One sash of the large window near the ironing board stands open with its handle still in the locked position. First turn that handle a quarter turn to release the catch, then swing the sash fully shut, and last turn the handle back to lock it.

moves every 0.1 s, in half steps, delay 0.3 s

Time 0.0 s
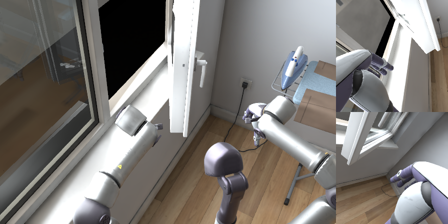C546 R585766487500600501489499599105t516488636i528615637m506616638r482616634 L479768475500600499511499401106t517512636i528385637m505384638r482384634

hold
R506498500 L513496506501502504500
R515492499 L531490514501506511500
R526486498 L555484526502510520500
R535484496 L572480531502512528500
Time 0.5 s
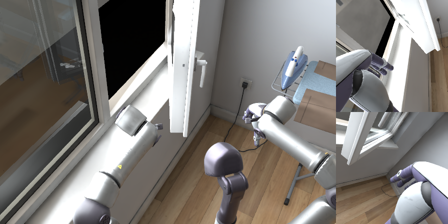C546 R585766487500600501489499599105t516488636i528615637m506616638r482616634 L480768475500600500511500401106t517512636i528385637m505384638r482384634

R541482496 L585478536504514533500
R541480496 L586478534506514533500
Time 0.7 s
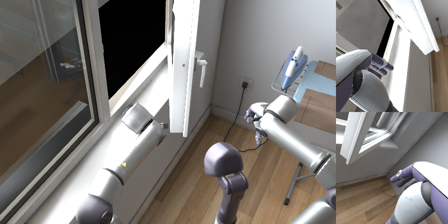C546 R587765487500600501489499599105t516488636i528615637m505616638r482616634 L484766478494600500508500400106t517512636i528385637m506384638r482384634

R541480496 L586480534507514532500
R541480496 L584482533507512532500
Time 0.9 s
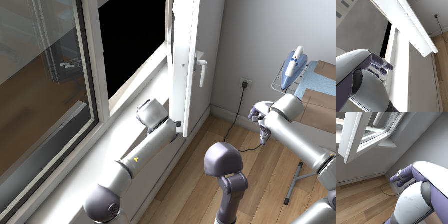C546 R592763486500600501489499599105t516488636i528615637m506616638r482616634 L492764481483598501503502400106t517512636i528385637m506384638r482384634

R541480496 L584482533507512532500
R541482496 L584484533509512532500
